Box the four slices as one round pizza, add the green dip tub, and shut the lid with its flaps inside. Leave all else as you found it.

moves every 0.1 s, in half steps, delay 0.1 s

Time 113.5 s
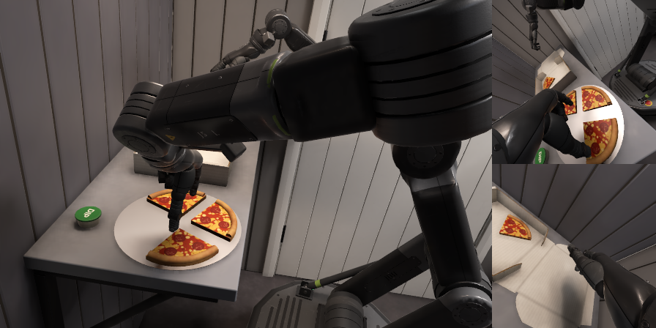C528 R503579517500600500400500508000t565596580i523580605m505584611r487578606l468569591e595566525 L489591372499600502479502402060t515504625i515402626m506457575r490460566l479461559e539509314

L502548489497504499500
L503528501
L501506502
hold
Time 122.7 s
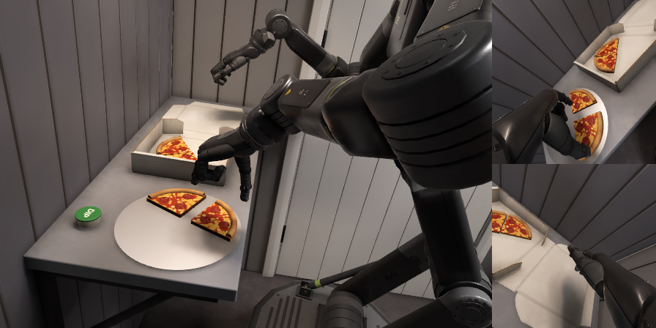C528 R503579517500600500400500508000t565596580i523580605m505584611r487578606l468569591e595566525 L502592394498600501596502472060t515504624i515402625m506457574r490460566l479461560e544518314

L501540497500498500500
L501516502
hold
hold
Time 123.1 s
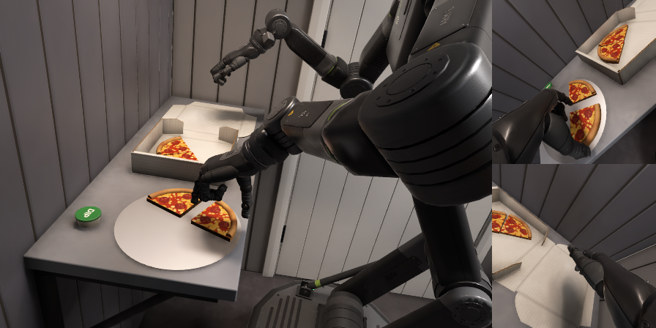C528 R503579517500600500400500508000t565596580i523580605m505584611r487578606l468569591e595566525 L503599393498600501597502474060t515504624i515402625m506457574r490460566l479461560e545520315

hold
hold
hold
L499498503
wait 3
L501520502
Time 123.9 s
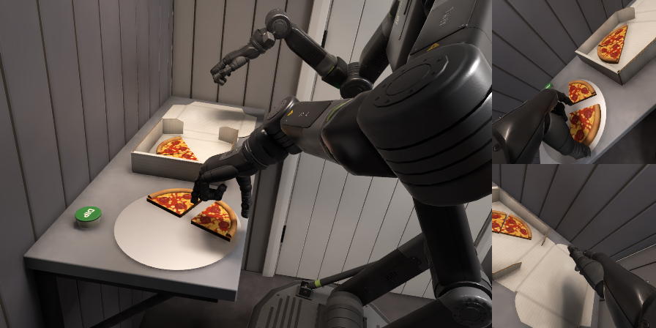C528 R503579517500600500400500508000t565596580i523580605m505584611r487578606l468569591e595566525 L502599393498600501597502474060t515504624i515402625m506457574r490460566l479461560e544521315

L501538502500502500500
L503540501e495516510
L500524500t500496500i500504500
L501510502t500491500i500510500
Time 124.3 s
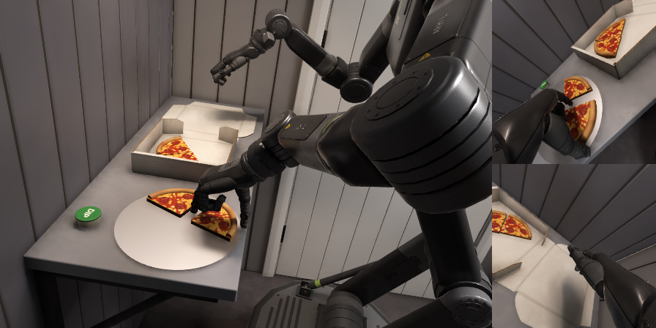C528 R503579517500600500400500508000t565596580i523580605m505584611r487578606l468569591e595566525 L502605393498600501596502473059t515503624i515403625m506457574r490460566l479461560e544523316

Lt500487500i500513500
Lt500494500i500502500
Lt501495501i501504501m500500499r500500499l500500498
Lm500500497r500500497
L498496501t500495501i500508501l500500497
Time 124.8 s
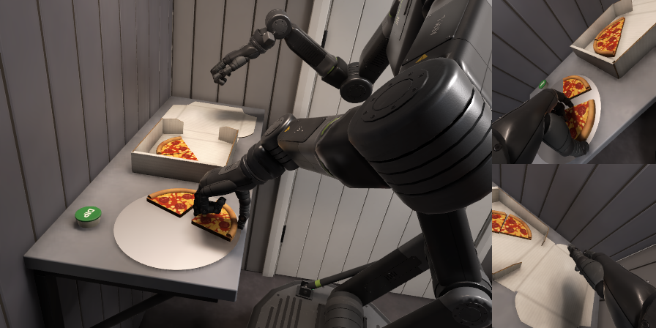C528 R503579517500600500400500508000t565596580i523580605m505584611r487578606l468569591e595566525 L503606393498600501596502473050t515498624i515409625m506457573r490460565l479461559e544524316

L500484500i500507500m500500497r500500497
L501466502500502500500i500506500m500500497r500499498l500499498
L501438504500508500500t500494500l500499498
L499418509500514500500
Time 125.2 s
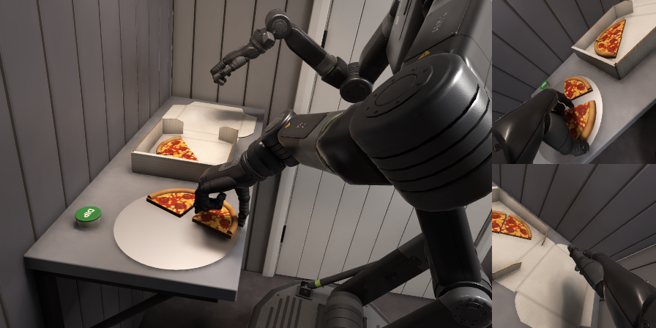C528 R502579517500600500400500508000t565596580i523580605m505584611r487578606l468569591e595566525 L503602393498600501596502472049t515498625i515411625m506456569r490460562l479460556e544520315

L498422530500518500500
L497442558500522500500
L495466595500528500500
L493486619500532500500r499499499e438554572
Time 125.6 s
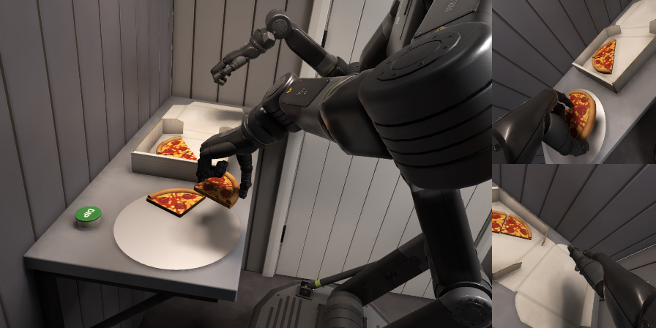C528 R503579517500600500400500509000t565596580i523580605m505584611r487578606l468569591e595566525 L502588401498600501591502459048t515497624i515411625m506457569r490459562l479460555e539520317

L493496632500532500500e432558589
L493498634500532500500e433550600
L495498633500532500500
L495496633500532500500
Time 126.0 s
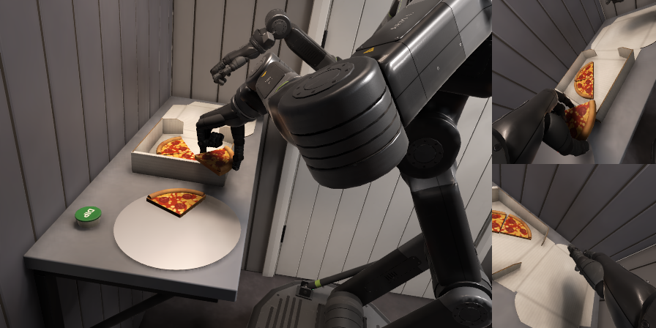C528 R502579517500600500400500508000t565596580i523580605m505584611r487578606l468569591e595566525 L498587427499600501580502440048t515497624i515411625m506457569r490458561l478460555e525530336

L495500620500528500500
L495504608500524500500
L497514584501514502500
L499520559
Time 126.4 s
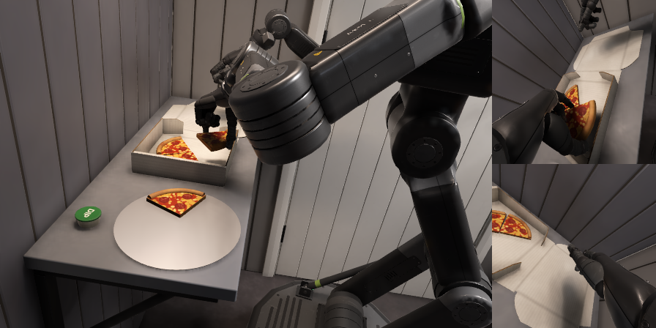C528 R502580518500600500400500508000t565596580i523580605m505584611r487578606l468569591e595566525 L496588451499600500567501426047t515496624i515412625m506457569r490458561l478460555e516535355

L499514528
L501504508502500499500
hold
hold
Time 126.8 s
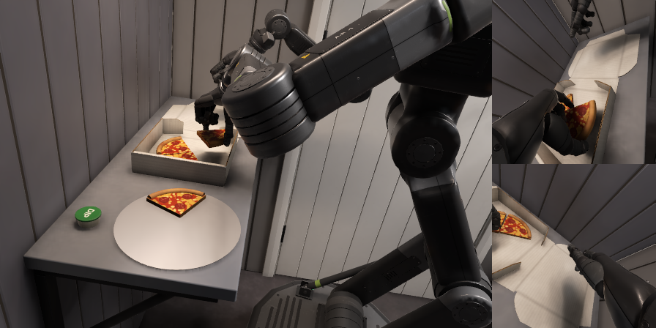C528 R502580518500600500400500508000t565596580i523580605m505584611r487578606l468569591e595566525 L495591457499600501566501425047t515496624i515412625m506457569r490458561l478460555e516537359

hold
hold
hold
L501498496
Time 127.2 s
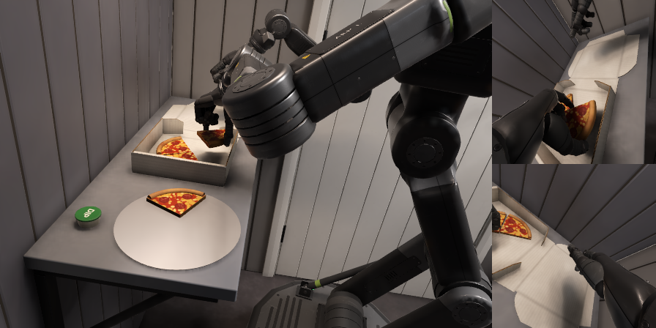C528 R502580518500600500400500508000t565596580i523580605m505584611r487578606l468569591e595566525 L495591457499600501566502425047t515496624i515412625m506457569r490458561l478460555e516537358

Le497494497
hold
hold
hold
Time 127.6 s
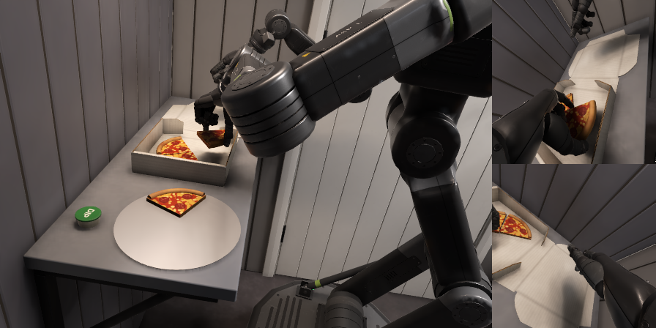C528 R502580518500600500400500508000t565596580i523580605m505584611r487578606l468569591e595566525 L495591456499600501566502425047t515496624i515412625m506457569r490458561l478460555e516537358

L502526499
L502554499
L504566499
L502556499
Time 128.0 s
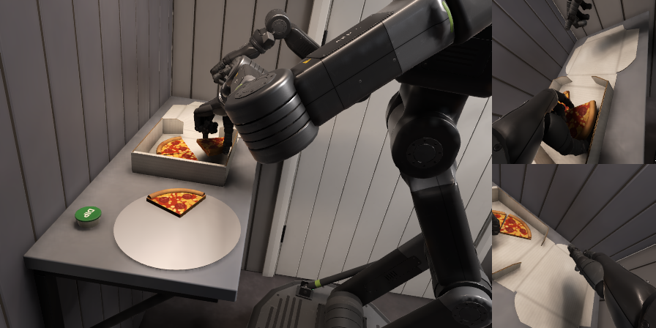C528 R502580518500600500400500508000t565596580i523580605m505584611r487578606l468569591e595566525 L495600456499600501566501425046t515496624i515412625m506457569r490458561l478460555e518540359

L502538499
L499522498
L497510497
L494504496i500503500
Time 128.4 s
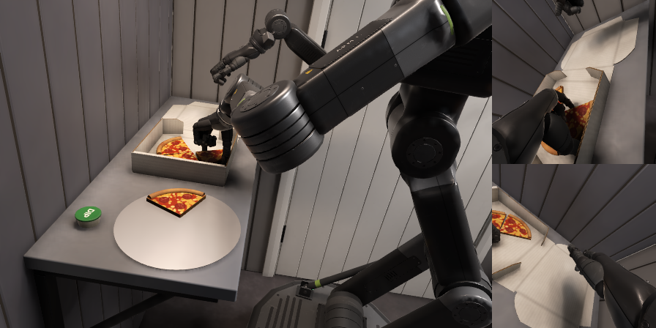C528 R502580518500600500400500508000t565596580i523580605m505584611r487578606l468569591e595566525 L495605456499600501566501425046t515496624i515412625m506457569r490458561l478460555e520543359

Lt500499500i500501500
Lt499500500i500499500
Lt499501500i500498500
Lt499502500i500498500
